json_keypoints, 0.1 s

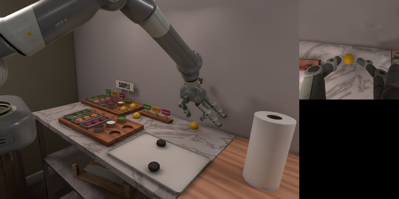R 815 -111 67, 40 8 -91, 20 -98 0, 46, tips 0 -36 176, 30 125 157, 0 34 178, -30 124 157. Base. Camera 85 -621 392, 63 73 -28, 76 -65 3
{"arm": {"points": [767.4, -121.1, 177.0, 808.4, -78.8, 67.4, 821.9, -143.5, 67.4], "thumb": [0.0, -35.7, 175.9], "index": [30.3, 124.6, 157.2], "middle": [0.0, 33.7, 178.1], "ring": [-30.3, 124.2, 157.2]}, "base": [0.0, 0.0, 0.000]}

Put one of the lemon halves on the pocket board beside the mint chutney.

{"arm": {"points": [767.4, -121.1, 161.9, 808.4, -78.8, 52.2, 822.0, -143.5, 52.3], "thumb": [0.0, -35.9, 175.9], "index": [30.3, 124.9, 156.9], "middle": [0.0, 33.9, 178.1], "ring": [-30.3, 124.5, 156.9]}, "base": [0.2, 0.0, 0.000]}
